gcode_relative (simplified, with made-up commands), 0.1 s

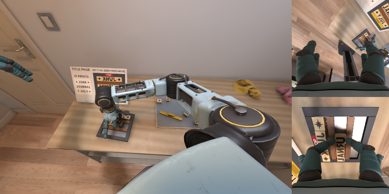R 439 -72 52, 0 0 -100, -71 71 0, 21, tips 19 -18 131, 19 20 132, -19 94 114, -19 -94 114. L 564 170 381, 0 0 -100, 0 -100 0, 112, tips 19 66 131, 19 -66 131, -19 -66 131, -19 66 131. Base. Head -36 50. Camera 117 -45 601, 52 -38 -77, -59 -81 0

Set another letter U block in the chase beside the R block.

T1 G91 G1 X0.0 Y0.1 Z-3.9 A0.0 B0.0 C0.0 S6.6
